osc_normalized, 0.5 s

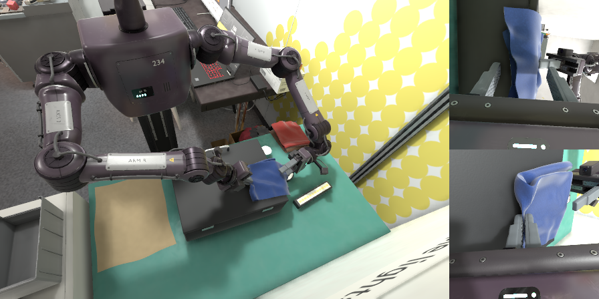R 471 207 143, 6 67 -74, 6 74 67, 3. L 490 345 119, 14 -98 -16, 2 -16 99, 69. Base. Camera 743 -65 848, -50 30 -82, 44 90 6

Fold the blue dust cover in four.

[0.000, 0.000, 0.000, 0.000, 0.000, 0.000, 1.00, 0.000, -0.050, 0.045, 0.001, -0.009, -0.001, 0.41, 0.000, 0.000, 0.000]
